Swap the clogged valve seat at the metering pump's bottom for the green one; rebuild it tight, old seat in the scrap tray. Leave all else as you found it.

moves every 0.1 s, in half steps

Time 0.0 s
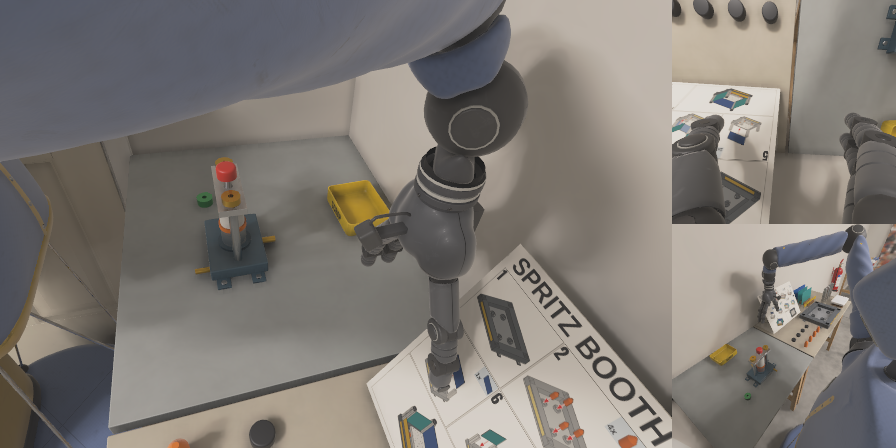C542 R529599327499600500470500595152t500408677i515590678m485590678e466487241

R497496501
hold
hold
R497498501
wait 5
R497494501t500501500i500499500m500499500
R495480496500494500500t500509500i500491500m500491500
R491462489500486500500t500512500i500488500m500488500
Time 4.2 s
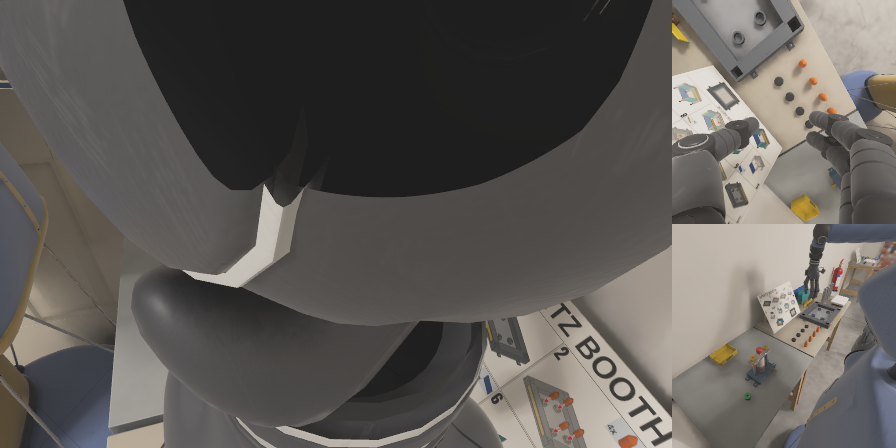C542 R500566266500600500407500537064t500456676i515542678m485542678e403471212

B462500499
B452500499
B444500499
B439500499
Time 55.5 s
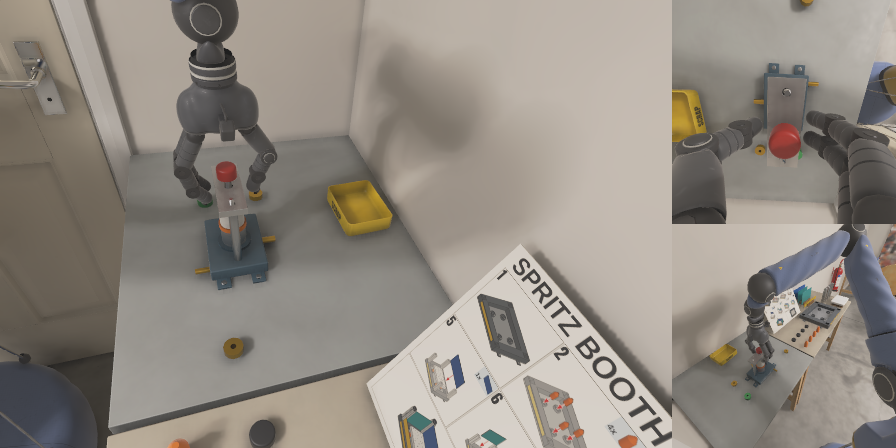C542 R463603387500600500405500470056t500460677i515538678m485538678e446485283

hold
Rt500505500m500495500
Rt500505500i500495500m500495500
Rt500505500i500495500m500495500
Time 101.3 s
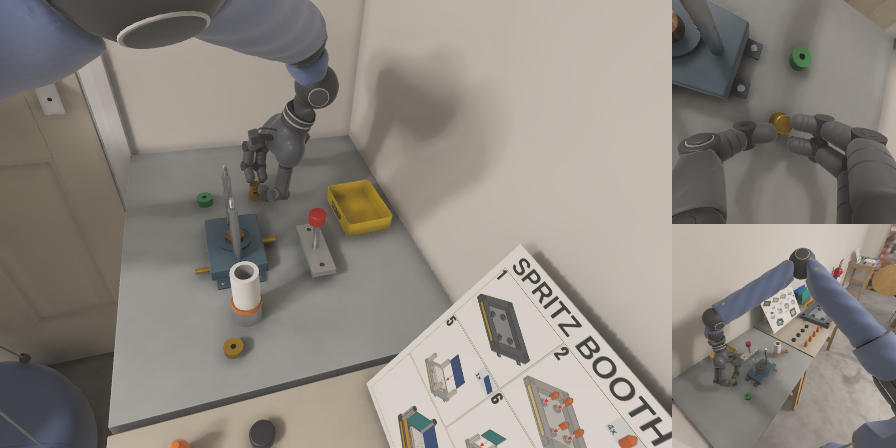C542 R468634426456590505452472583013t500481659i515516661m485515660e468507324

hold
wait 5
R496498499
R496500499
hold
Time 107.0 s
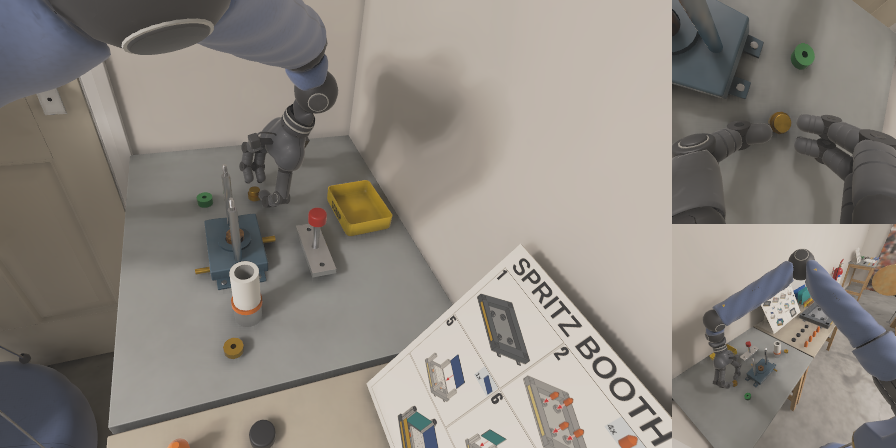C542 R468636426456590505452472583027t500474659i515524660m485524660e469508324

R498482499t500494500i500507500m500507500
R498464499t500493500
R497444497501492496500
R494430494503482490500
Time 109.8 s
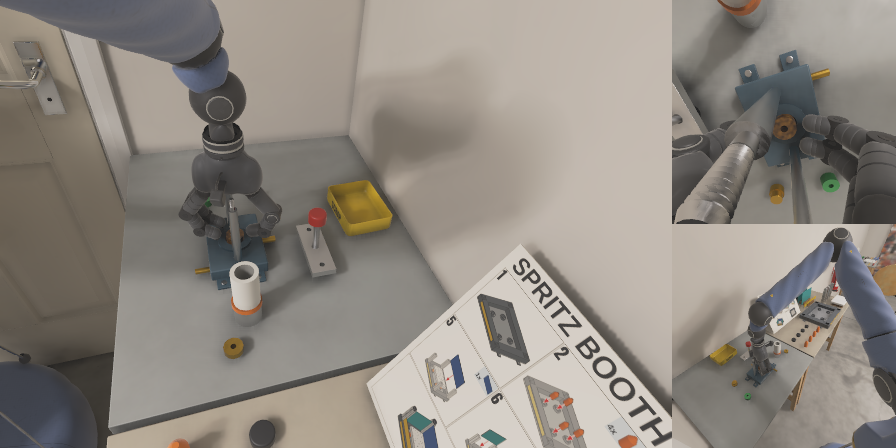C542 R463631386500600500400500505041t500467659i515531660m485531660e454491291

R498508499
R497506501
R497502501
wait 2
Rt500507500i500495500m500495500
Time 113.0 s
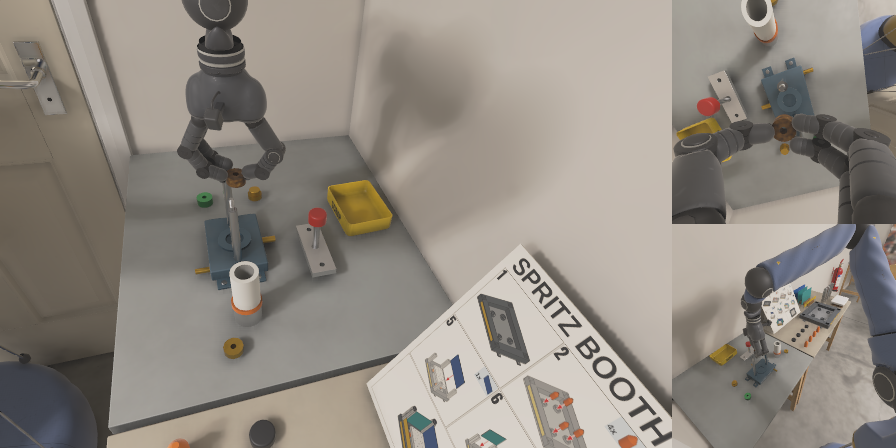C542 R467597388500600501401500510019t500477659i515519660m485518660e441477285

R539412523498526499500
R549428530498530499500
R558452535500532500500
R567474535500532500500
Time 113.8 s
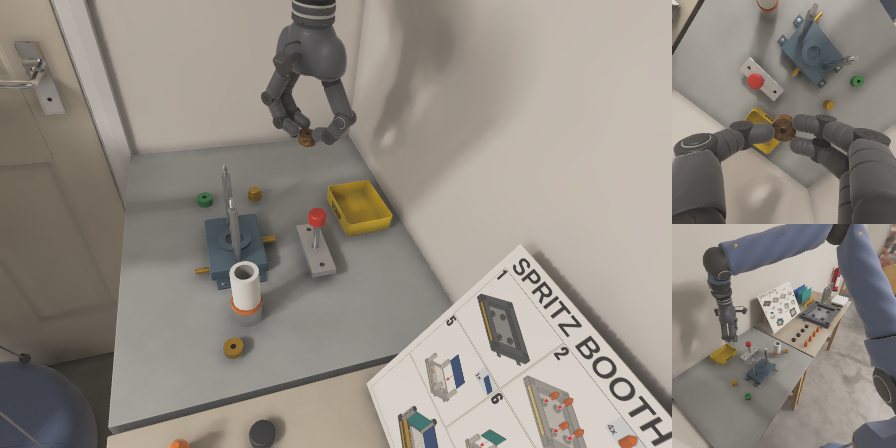C542 R496589405499600499418499557019t500477659i515519660m485518660e444473308

R570558538501538496500
R565562535501536498500
R561568532501536498500
R558574530503538497500
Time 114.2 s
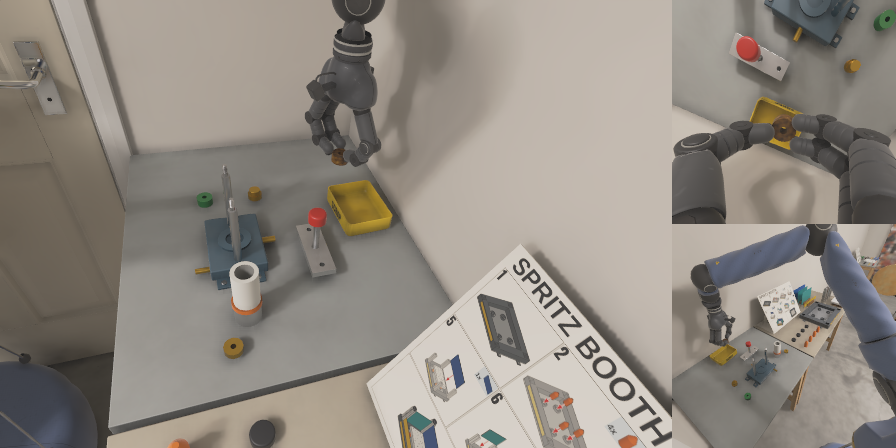C542 R511604413499600499437500578019t500477659i515519660m485518660e453482321

R550576528503536497500
R543576524501534496500
R532568518501530498500
R520560510503524499500
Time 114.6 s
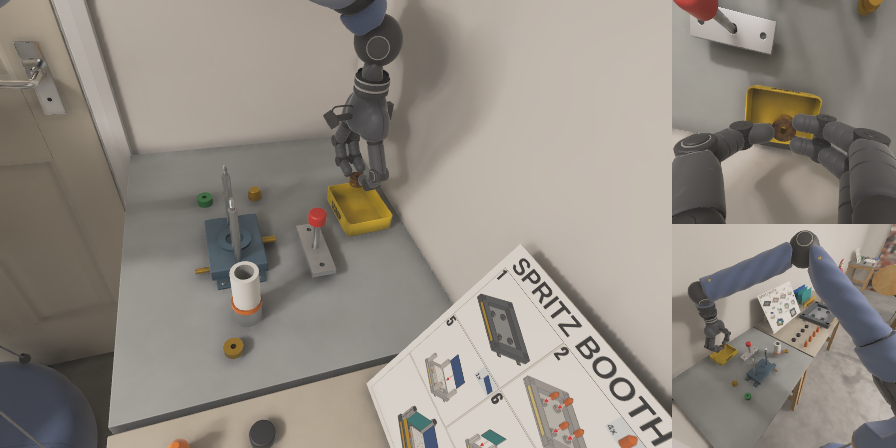C542 R520620418499600499458501591019t500477659i515519660m485518660e461494331

R509544505503516497500
R500528500
R496512499501502498500
hold
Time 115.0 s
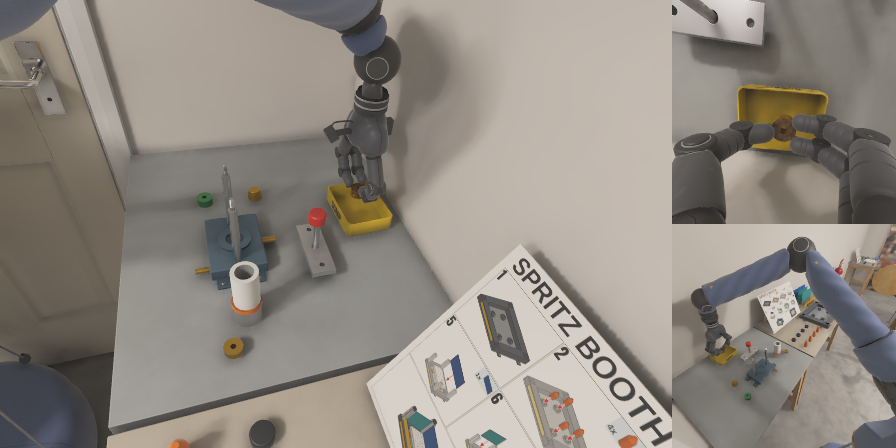C542 R521626418500600500463500593019t500477659i515519660m485518660e463498331

hold
R498498499
hold
hold
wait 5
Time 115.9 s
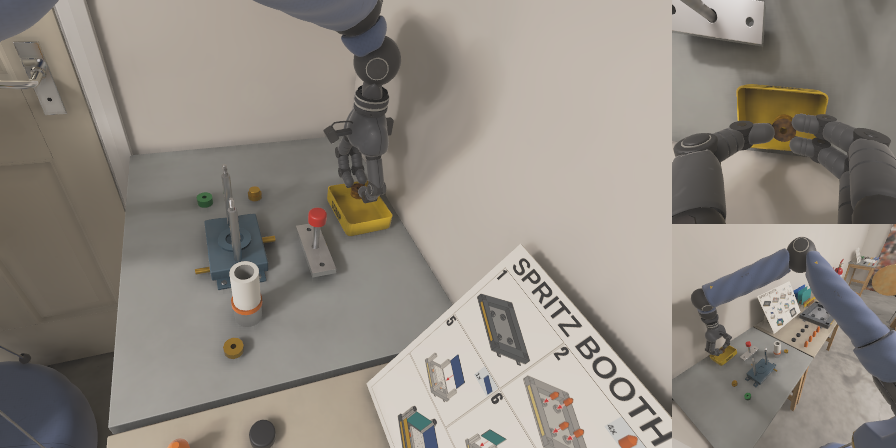C542 R521626419500600500463500593019t500477659i515519660m485518660e464498331

R503508499500502500500
R504522499
R503536499
R500538500
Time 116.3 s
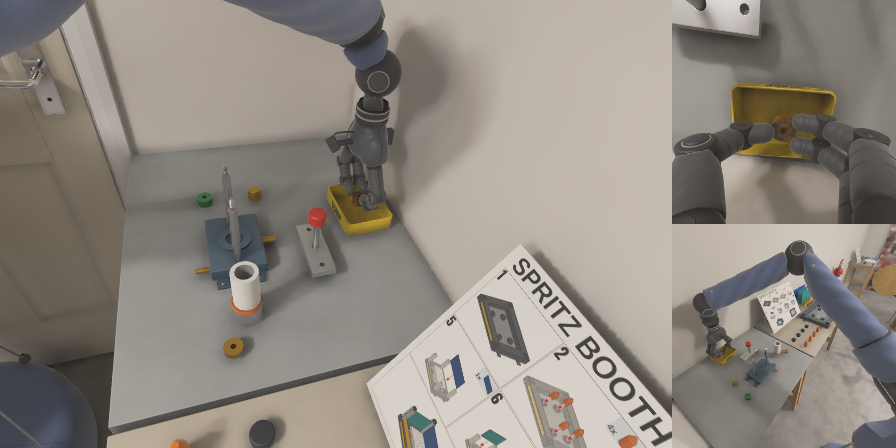C542 R522633418500600500464500593019t500477659i515519660m485518660e465501332

R498530499
R496518499
R496510501
R496506501
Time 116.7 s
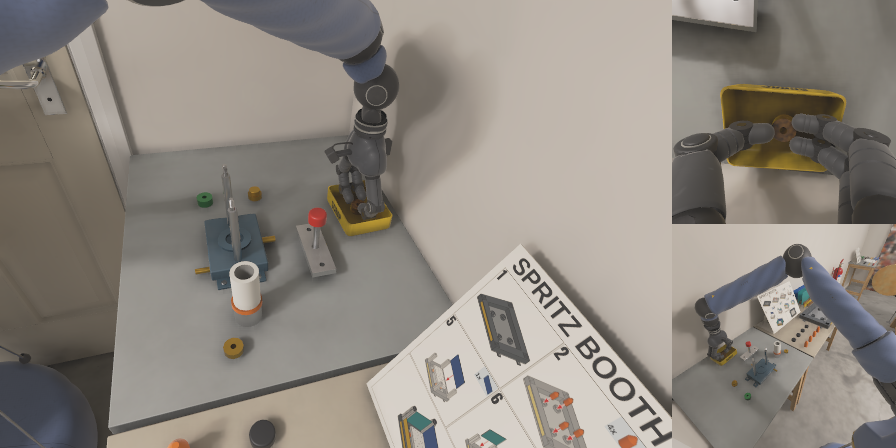C542 R522637418500600500464500593019t500477659i515519660m485518660e466504333

hold
R498498499
Ri500497498m500496498
Rt500504498i500497499
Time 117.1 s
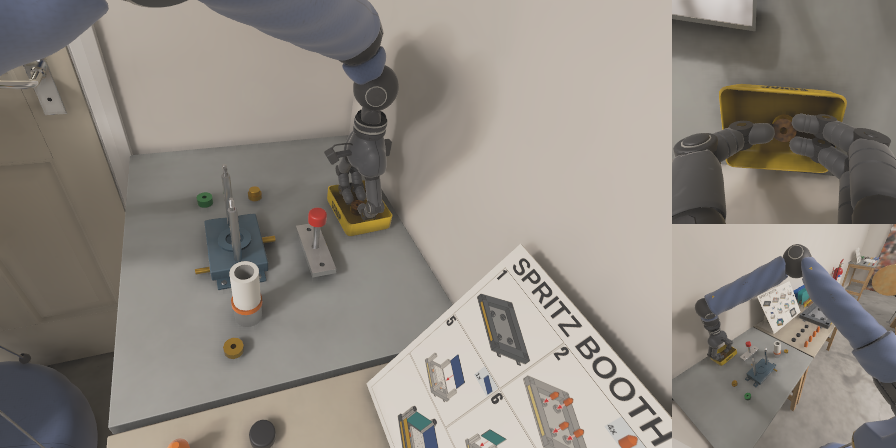C542 R522638419500600500464500593019t500477659i515519660m485518660e466504333

Rt500503498m500497499
Rt500501500i500499500m500499500
Rt500499500i500501500m500501500
Rt500497501i500502500m500502500
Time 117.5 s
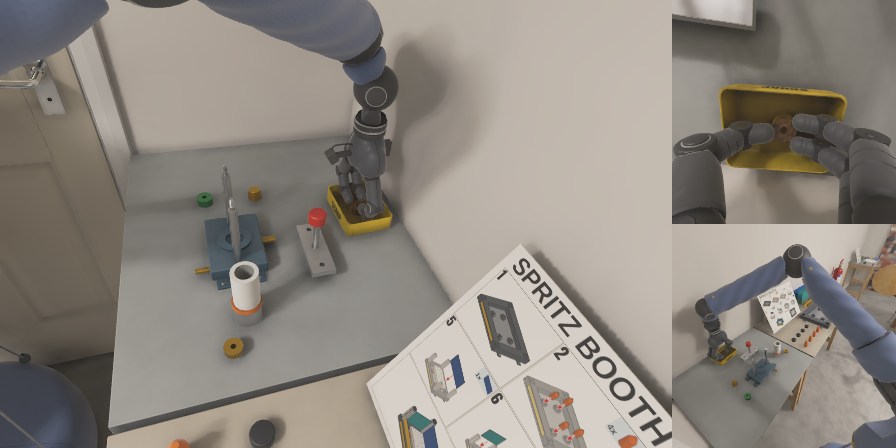C542 R522638418500600500464500593020t500477659i515519661m485519661e466504333

Rt500496501i500503500m500504500
Rt500497500i500503500
Rt500499500
Ri500502500
Rm500502500
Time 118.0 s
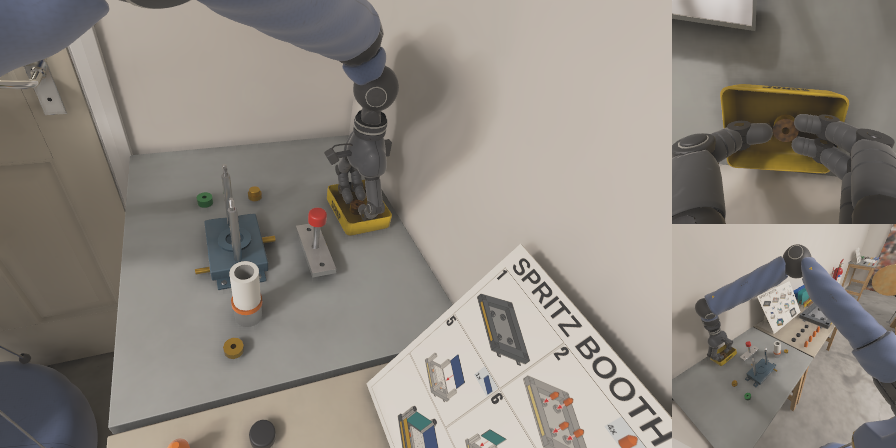C542 R522638419500600500464500593024t500475659i515522660m485521660e467504333

Ri500502500
R498494499t500499500m500502500
R498486499
R496476499
R496460499m500501500
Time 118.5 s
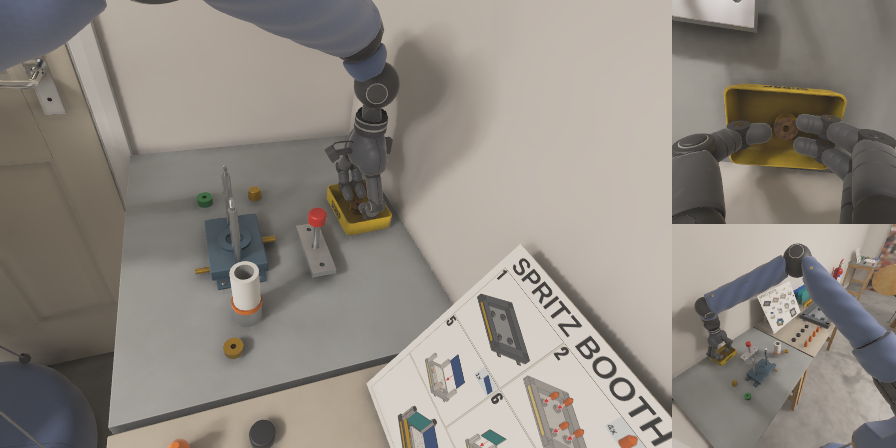C542 R522636418500600500464500593026t500474659i515523660m485523660e466503332

R496444501500498500500t500501500
R489438501500484500500
R482438499500470500500
R469446499500464500500
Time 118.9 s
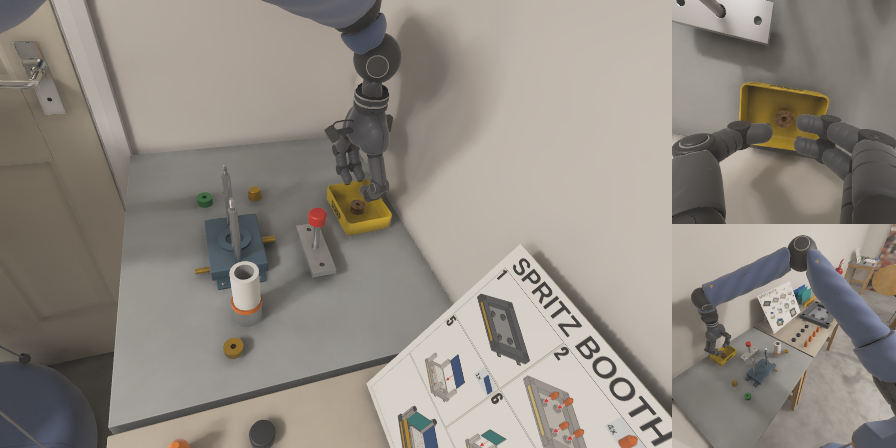C542 R521624418500600500453500588026t500475659i515523660m485523660e462496330

R458452500498464499500
R449460501498464499500
R445466502499464502500
R441474501499464502500
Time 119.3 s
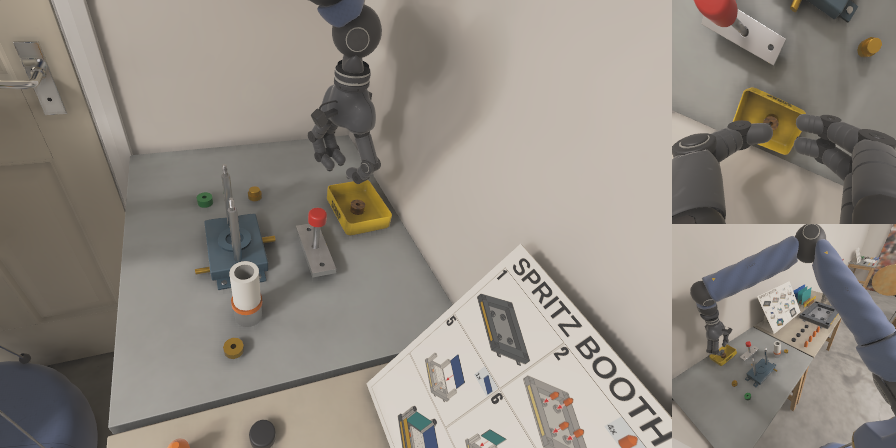C542 R512616419501600500433500574026t500475659i515523660m485523660e457488327

R439478500500464500500
R439480500500464500500
R439484500497462501500e496496486
R437486501497462501500e508510481
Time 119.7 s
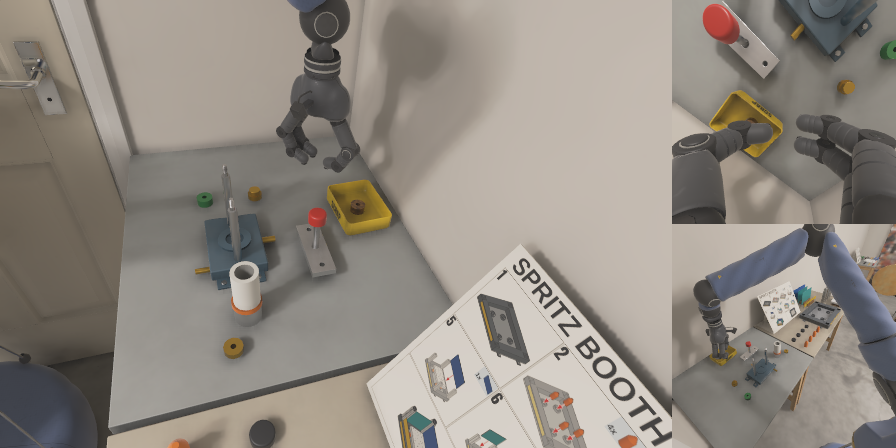C542 R498611419501600500413500549026t500475659i515523660m485523660e454483323

R437490501499464502500
R437492501500464500500
R435494501500464500500
R435496501499464502500
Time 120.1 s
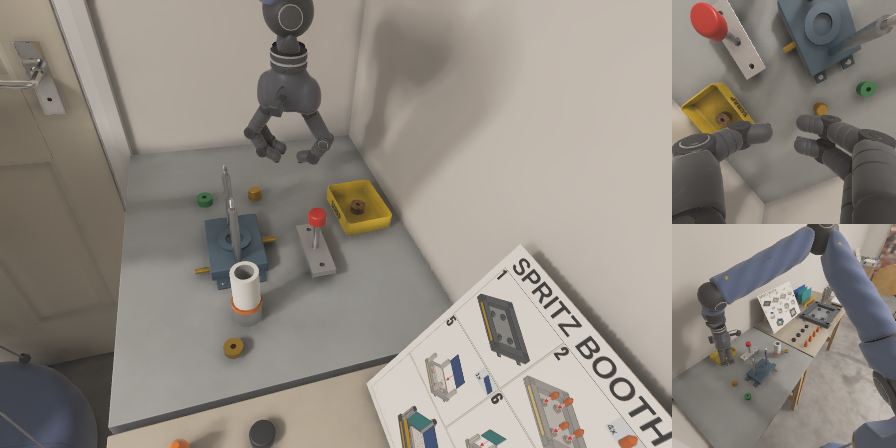C542 R484610419501600500403501523026t500475659i515523660m485523660e452481320

R437498501499464502500
R437502501499462502500
R437504501499462502500e507512492
R437506501500464500500e519528487
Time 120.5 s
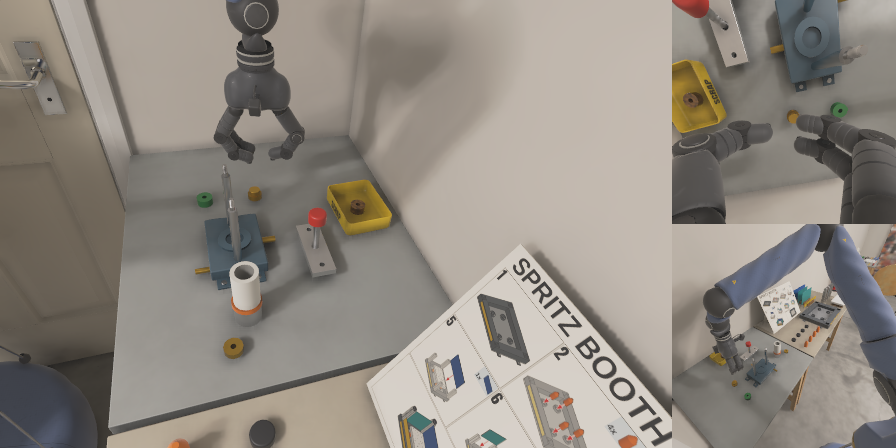C542 R470611419500600500400500495026t500475659i515523660m485523660e451480319

R439508500500464500500e514518494
R439510500499464502500
R437514501499464502500
R439518502500462500500
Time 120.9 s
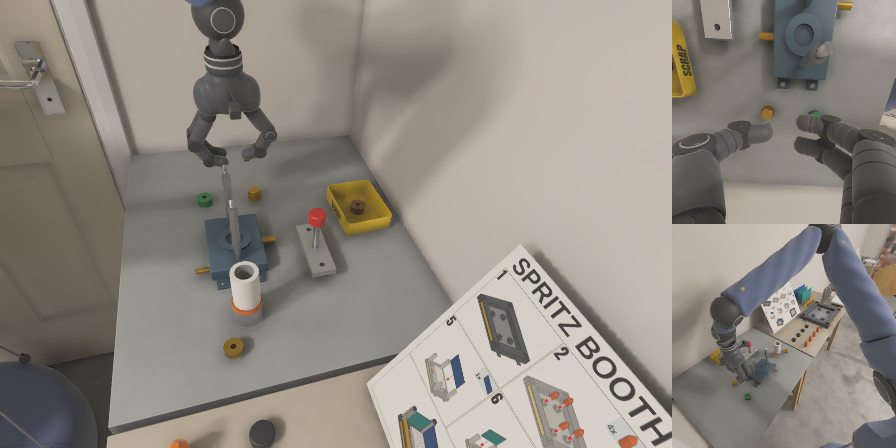C542 R457614419500600500405500467026t500475659i515523660m485523660e452480319

R441522501500462500500
R446528500499464502500
R449534501499464502500e524530512
R460540502500464500500e537550507
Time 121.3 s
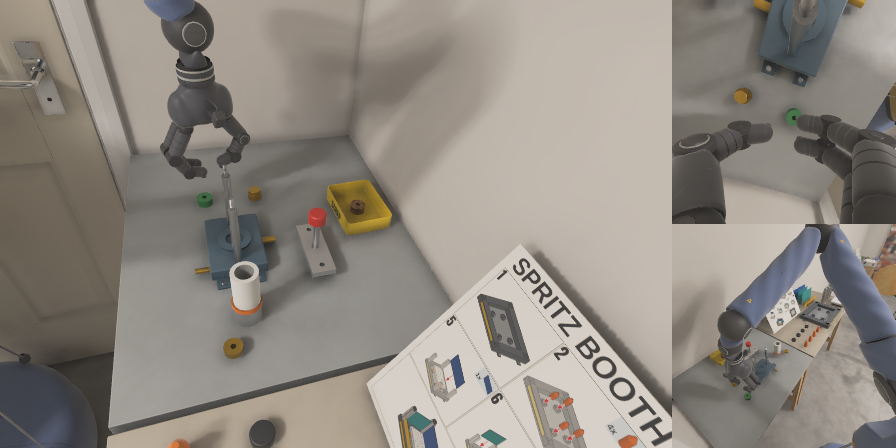C542 R446621419501600500419500442026t500475659i515523660m485523660e453482323

R471546499502466501500
R482538499501476503500
R490526499500486500500
R496514501500492500500
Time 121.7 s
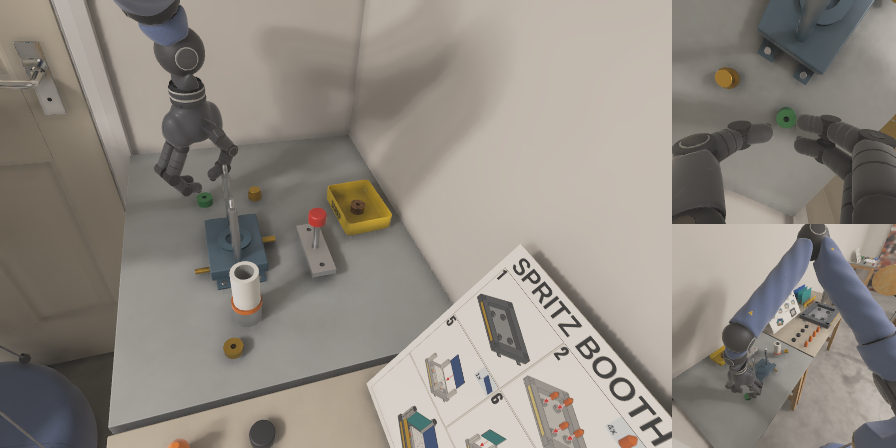C542 R442630419500600500431500428026t500475659i515523660m485523660e457487326

hold
hold
hold
R496496499
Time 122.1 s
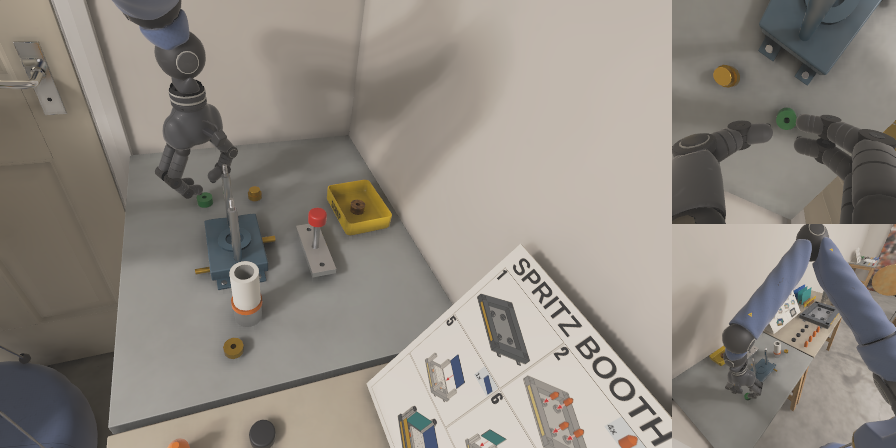C542 R442630419500600500432500427026t500475659i515523660m485523660e457487326

hold
hold
hold
hold
R496510499t500493500i500507500m500507500
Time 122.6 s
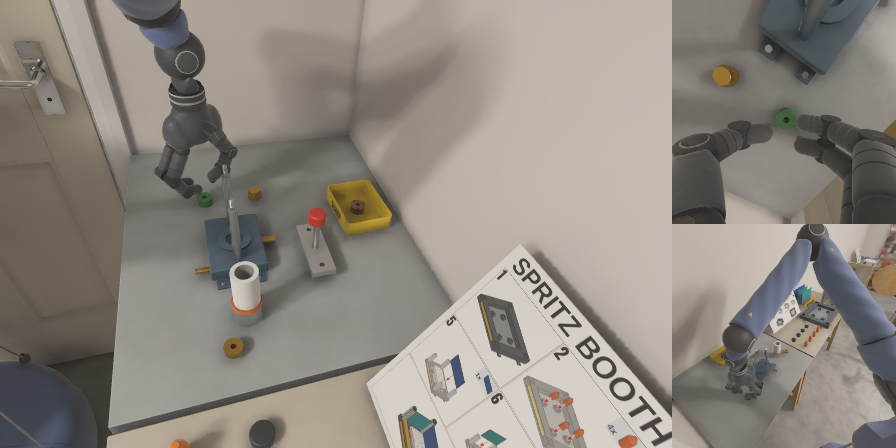C542 R442630419500600500432500427026t500475659i515523660m485524660e457487326

R495524496t500492500i500508500
R495528496
R496524499m500503500
R498516499
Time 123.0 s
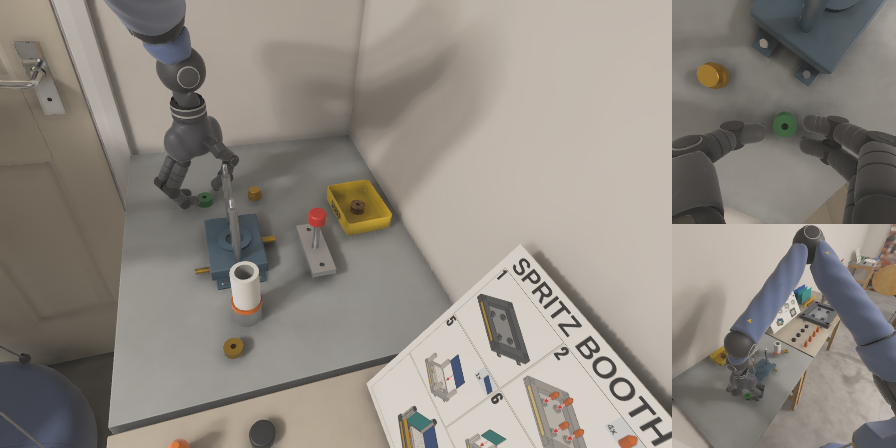C542 R441637419500600500432500427041t500467659i515531661m485530660e459490328

R498510499
R498506499
R498506499
hold
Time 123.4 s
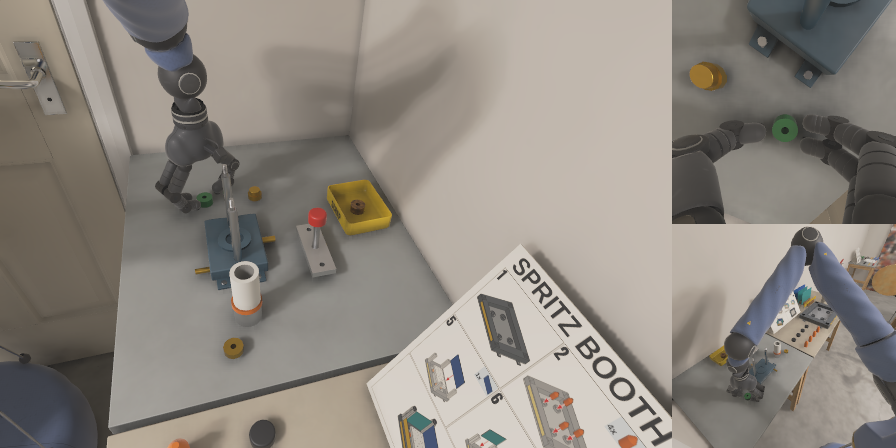C542 R441639419500600500432500427041t500467659i515531661m485531660e459491329

hold
hold
R496498501t500508500i500494500m500494500
hold
hold
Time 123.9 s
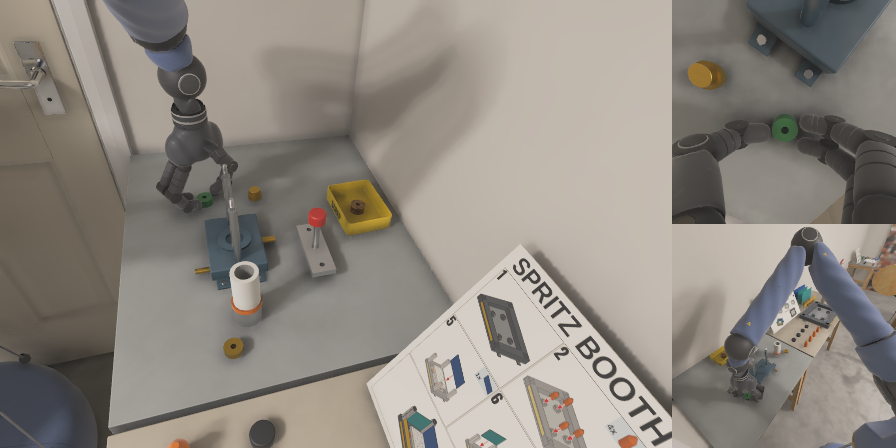C542 R441639419500600500432500427030t500473659i515527661m485526660e459491330

R498496499i500494500m500494500
Rt500501500i500494500m500495500
Rt500501500i500494500m500494500
Rt500503500i500494500m500494500
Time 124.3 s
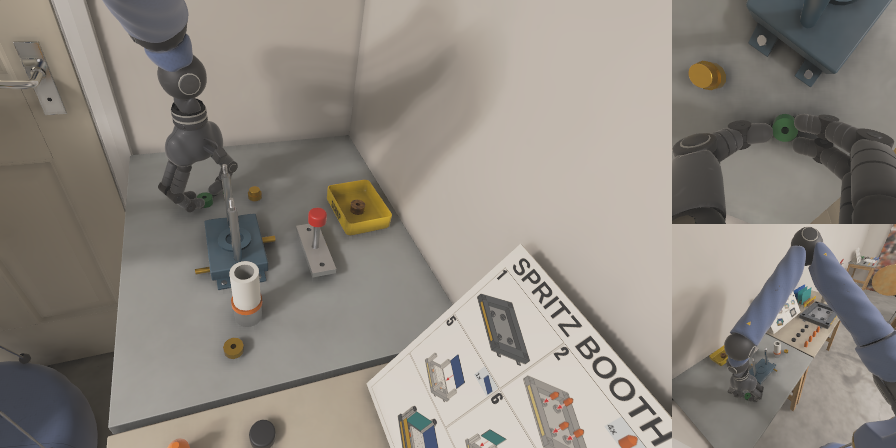C542 R441639419500600500432500427023t500475659i515521661m485520660e459491330

Rt500500499i500498500m500494500
Rt500499499i500500499m500494499
Rt500501499i500498499m500499499
Rt500504498i500497498m500499498
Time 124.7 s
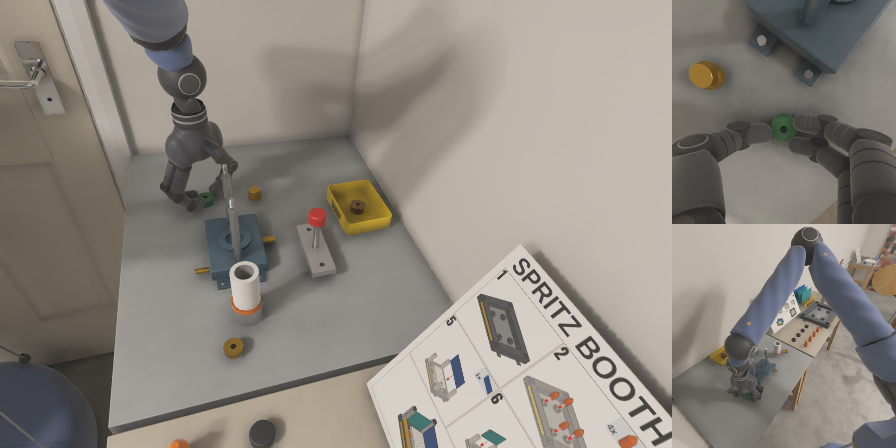C542 R441639419500600500432500427021t500475659i515520660m485516660e459491330

Rt500504499m500501499
hold
Ri500496498
Rm500499499
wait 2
R498492499
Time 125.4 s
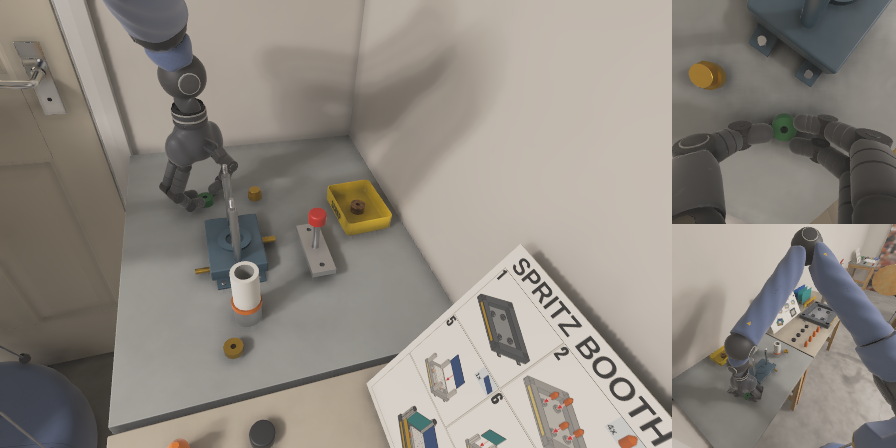C542 R441639419500600500432500427020t500476658i515520660m485517659e459491330

R498482499500502500500
R498466499500508500500
R499448496500514500500
R503426490500520500500m500499500
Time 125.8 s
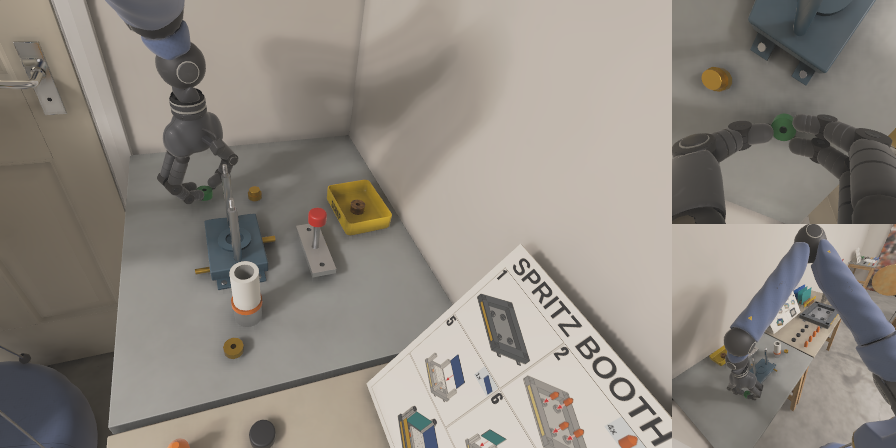C542 R442632418500600500428500431020t500476659i515519660m485517659e458488326

R507410483500526500500e483478447
R512400474498532499500t500504498e482480436
R519400466498534499500i500496499m500498500e478482430
R526404458498534499500i500495498
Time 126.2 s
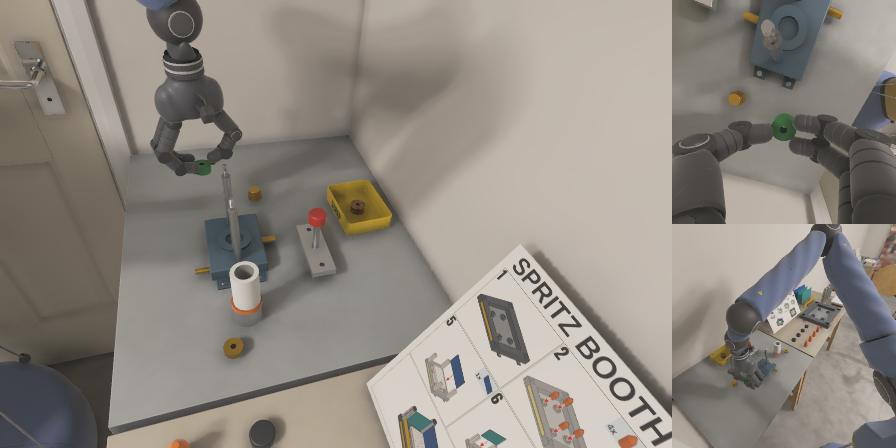C542 R445612413500600501414500448020t500476658i515519660m485517660e453483311

R531408449498534499500m500498499
R535422442498532499500t500504498
R538438438498530499500
R537464440498526499500e475490444
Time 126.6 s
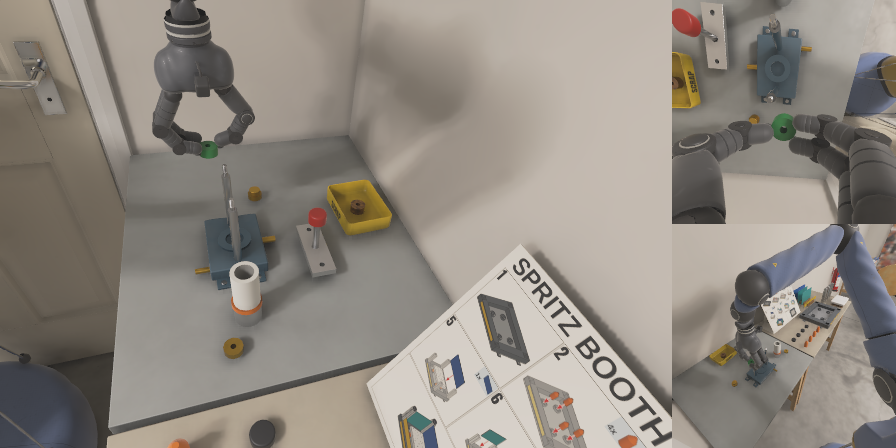C542 R453595401500600501404500471020t500476658i515519660m485517660e448482294

R534488444498522499500e478490457
R527512452498520499500e496510465
R525536460498522499500e515534471
R521566465498526499500
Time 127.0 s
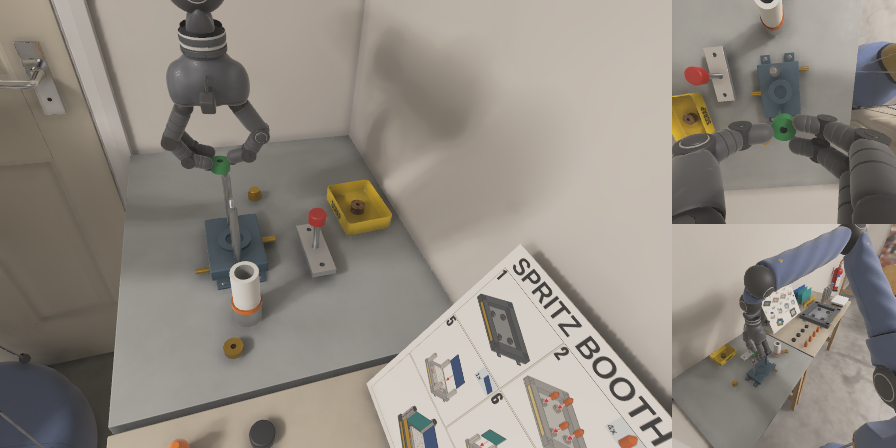C542 R460598391500600501401500487020t500476658i515519660m485517660e447484285

R515586471498528499500
R509590484499528497500
R502586492501528498500
R499572497501518498500
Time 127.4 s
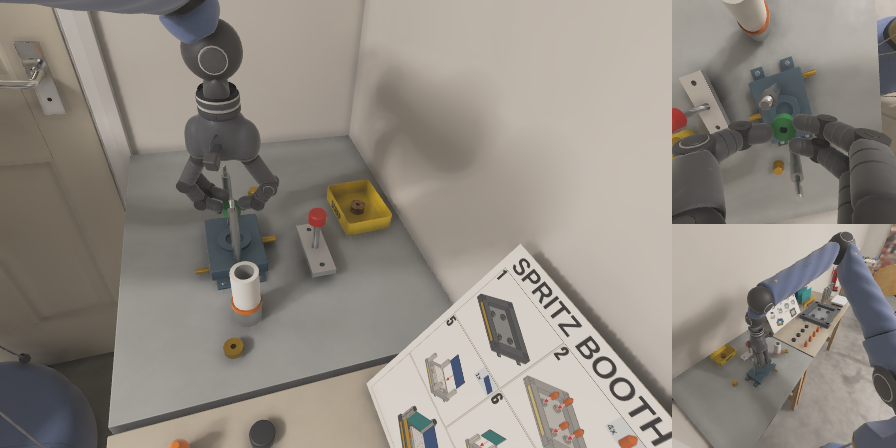C542 R463618387500600500400500509020t500476658i515519660m485517660e454495284

R497558497501510498500
R496542499
R496528499
R498512499
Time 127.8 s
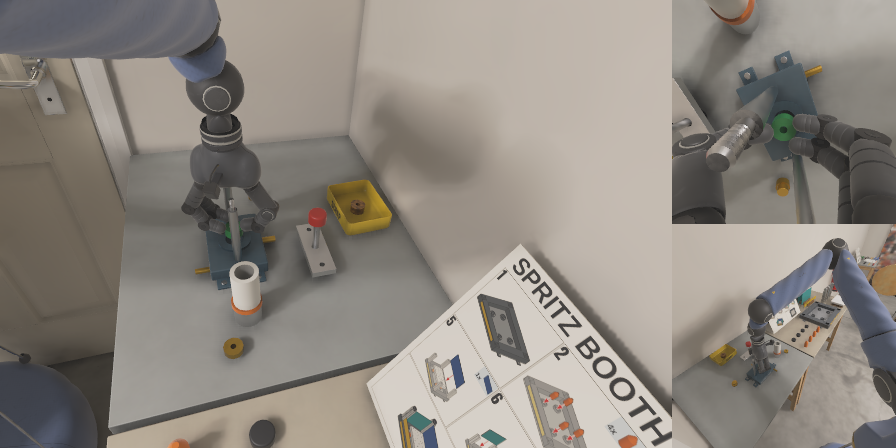C542 R463628387500600500401500513020t500476658i515519660m485517660e458500286

hold
hold
hold
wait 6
R496502501
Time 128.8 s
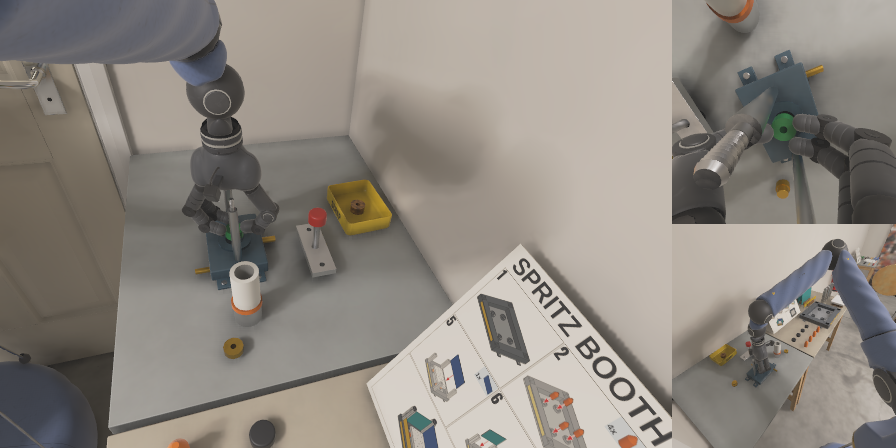C542 R463629387500600500401500513020t500476658i515519660m485517660e458500286

R496506501
R496506501
R496506499
R496506499
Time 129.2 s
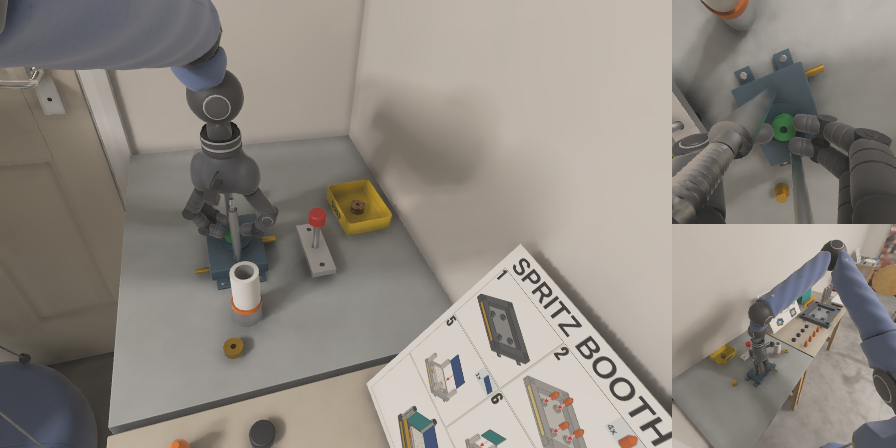C542 R463631387500600500401500513020t500476658i515519660m485517660e458501287

R498506499
R497506501
R497506501
hold
